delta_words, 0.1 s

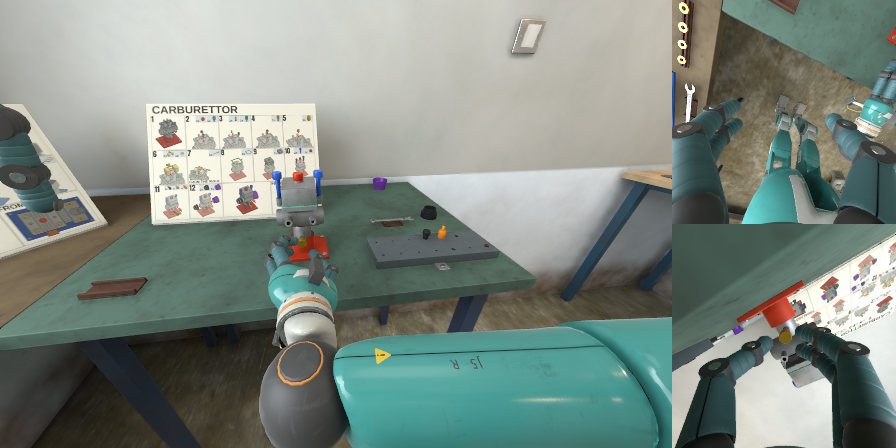R -58 230 319, -16 14 98, -90 -44 -8, 24, tips 0 -21 146, 12 20 146, -12 20 147. L -275 61 132, 1 100 1, 87 -1 49, 95, tips 0 56 146, 12 -55 147, -12 -56 147. Base. Head -9 29. Camera 282, 0 48 88, 100 0 0

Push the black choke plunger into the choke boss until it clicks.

R right 0 open 1t500500500i500500500m500500500 L right 0t500500500i500500500m500500500 E501500
